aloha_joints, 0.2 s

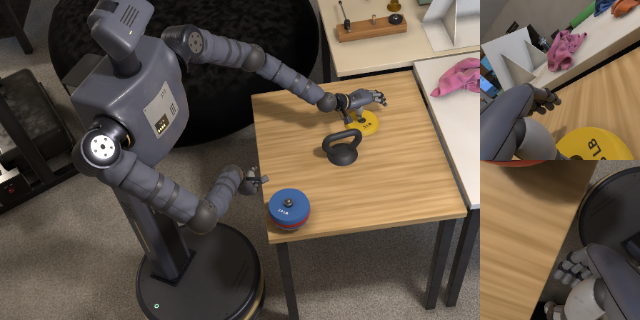R joints 47 -5 -122 78 39 -32 -170, 233 224 14, -17 91 -38, 11 -36 -93, 34, tips 15 22 124, 21 71 125, 4 71 125, -13 72 122, -27 74 109. L joints 18 46 -39 52 -28 -37 112, 534 626 37, 29 33 -90, -59 -68 -44, 90, tips 15 6 125, 21 -99 126, 4 -99 126, -12 -99 122, -28 -100 105. Torso joints 810. Base. Camera 974 -872 1640, -38 53 -76, 89 44 -14
[0.312, 0.807, -0.688, 0.911, -0.491, -0.641, 1.947, 0.94, 0.015, 0.006, 0.125, 0.021, -0.099, 0.126, 0.004, -0.099, 0.126, -0.012, -0.099, 0.122, -0.028, -0.100, 0.105, 0.823, -0.086, -2.125, 1.364, 0.683, -0.552, -2.960, 0.35, 0.015, 0.022, 0.124, 0.021, 0.071, 0.125, 0.004, 0.071, 0.125, -0.013, 0.072, 0.122, -0.027, 0.074, 0.109, 0.810, 0.000, 0.000, 0.000]

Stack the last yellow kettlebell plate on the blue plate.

[0.269, 0.825, -0.681, 0.976, -0.483, -0.690, 1.950, 0.94, 0.015, 0.006, 0.125, 0.021, -0.100, 0.125, 0.004, -0.100, 0.126, -0.012, -0.099, 0.122, -0.028, -0.100, 0.105, 0.810, -0.079, -2.104, 1.363, 0.686, -0.565, -2.987, 0.36, 0.015, 0.022, 0.124, 0.021, 0.070, 0.125, 0.004, 0.071, 0.125, -0.013, 0.071, 0.121, -0.027, 0.074, 0.109, 0.812, 0.000, 0.000, 0.000]
